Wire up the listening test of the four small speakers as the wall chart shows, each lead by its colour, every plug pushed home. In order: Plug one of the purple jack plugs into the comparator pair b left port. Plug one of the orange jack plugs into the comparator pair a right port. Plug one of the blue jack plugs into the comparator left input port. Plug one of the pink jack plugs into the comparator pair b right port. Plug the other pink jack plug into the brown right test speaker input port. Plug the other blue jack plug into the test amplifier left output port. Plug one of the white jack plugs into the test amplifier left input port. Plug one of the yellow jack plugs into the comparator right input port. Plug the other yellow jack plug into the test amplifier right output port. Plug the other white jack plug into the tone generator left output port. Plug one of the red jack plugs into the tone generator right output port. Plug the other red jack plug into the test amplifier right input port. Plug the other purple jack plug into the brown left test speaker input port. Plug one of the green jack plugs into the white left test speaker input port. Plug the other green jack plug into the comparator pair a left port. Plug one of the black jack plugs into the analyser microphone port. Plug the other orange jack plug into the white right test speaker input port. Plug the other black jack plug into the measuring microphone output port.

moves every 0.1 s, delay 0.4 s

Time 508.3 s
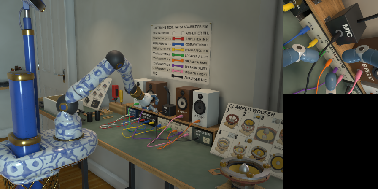C511 R521614712560562550579461454039t500472632i523514632m476514633e465528617

R481492485496500506500e482492489
R485495488496500504500
R490497492
R494498495499500502500
hold
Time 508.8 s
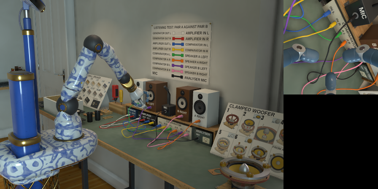C511 R505607699550576541585468458040t500472632i524514632m476514633e440511617

R500499499
hold
R500500500
hold
R500497500
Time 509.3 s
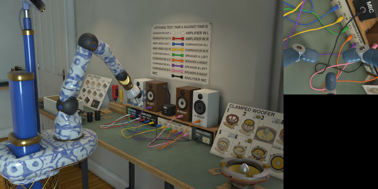C511 R500605695546580538586470459040t500472632i524514632m476514633e436509614

R498492499
R497486498
R496480497
R496474496
R495471495
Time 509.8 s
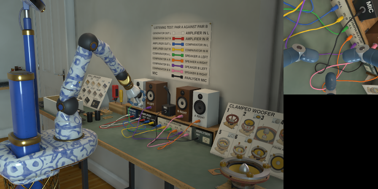C511 R500604695546580538586470459040t500472632i524514632m476514633e436509613

R496472496
R496475497
R497482498
R498488498
R499494499e497500498
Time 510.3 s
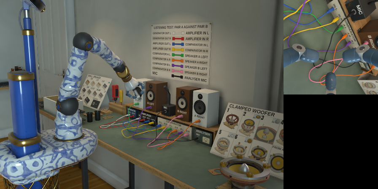C511 R498591693546580538586470459040t500472632i524514632m476514633e431508605

Re497499501
R500499500
hold
hold
hold
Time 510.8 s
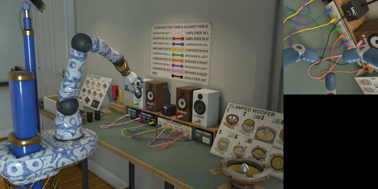C511 R496584692546580538586470459040t500472632i524514632m476514633e431510599

hold
hold
hold
hold
hold
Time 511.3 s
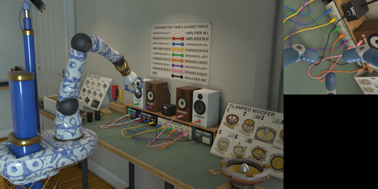C511 R496584692546580538586470459040t500472632i524514632m476514633e430509599

hold
hold
hold
hold
hold
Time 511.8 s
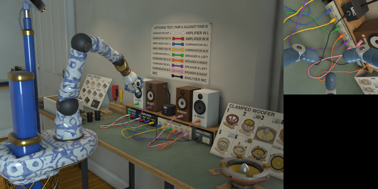C511 R496584692546580538586470459040t500472632i524514632m476514633e430509599

done
